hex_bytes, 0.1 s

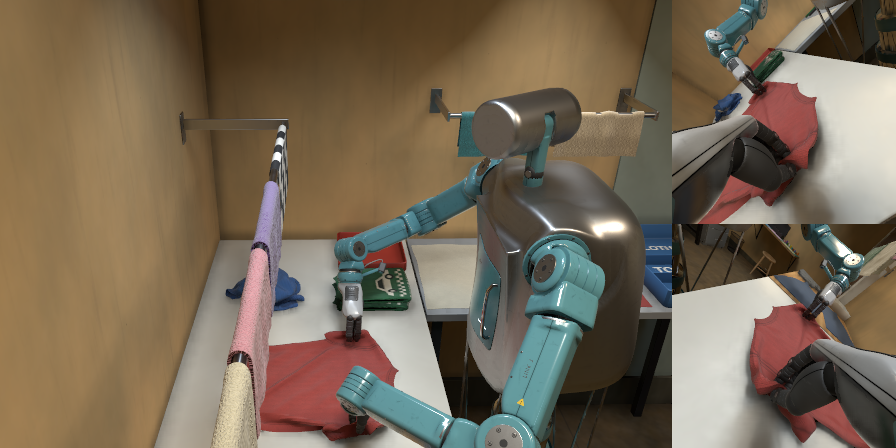R 50 962 1279, 0 100 0, -6 0 -100, 0, tips 16 40 123, 22 54 125, 4 54 124. L 52 962 959, 0 100 0, 8 0 -100, 0, tips 16 -43 122, 21 -58 124, 4 -56 123. Base. Camera 986, 0 45 89, 100 0 0

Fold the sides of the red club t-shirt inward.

8287FF7DB800800800FED8008008008008008008008008008258087D9800800800FFF800800800800800800800800800800800800
